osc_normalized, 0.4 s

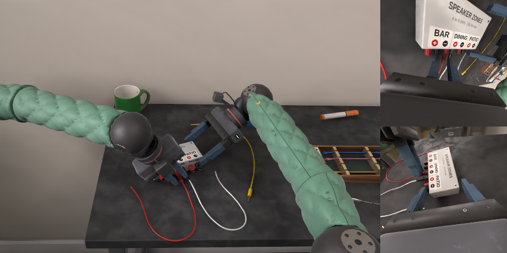R 777 172 39, -75 32 -57, 40 92 0, 84. L 673 139 31, 50 -21 -84, 77 -33 54, 19. Camera 189 -315 701, 60 52 -61, 68 -73 4

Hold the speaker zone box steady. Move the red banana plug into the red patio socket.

[0.002, -0.003, -0.005, 0.000, 0.000, 0.000, -0.09, 0.015, -0.002, -0.028, 0.000, 0.000, 0.000, 0.66]
